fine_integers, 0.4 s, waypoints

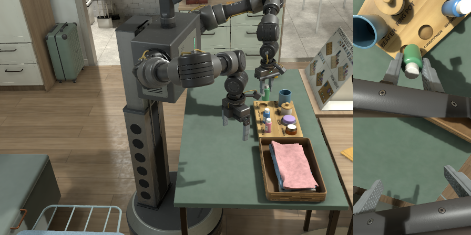R 411 -260 193, 0 0 -100, 80 -60 0, 110. L 449 176 129, 0 0 -100, -69 -72 0, 34. Base. Camera 696 -1444 1081, -34 76 -56, 93 37 -6
41119,-25958,19292,28071,14040,7,10953,44938,17639,12898,29132,-11756,55,3367,0,0,0

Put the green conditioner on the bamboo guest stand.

41108,-25889,19305,28072,14040,7,10953,45658,13835,11243,29767,-10094,17,3141,31,0,-9
